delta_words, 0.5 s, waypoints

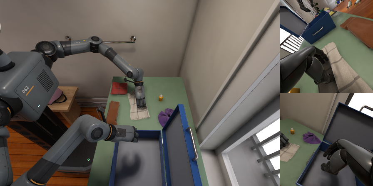R -70 631 283, 0 96 26, 100 0 -3, 22, tips 17 27 123, 25 66 125, 6 66 124, -14 66 121. L -25 807 601, 1 100 -3, -18 3 98, 49, tips 17 -14 124, 27 -79 125, 6 -80 124, -16 -80 121. Base. Camera 825, -2 76 65, 100 2 0

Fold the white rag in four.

R right 0 tipaway 0 open 1t500500501i500500500m500500500r500500500 L down 3 tipaway 0 close 11t500495500i500506500m500506500r500506500 B500500500
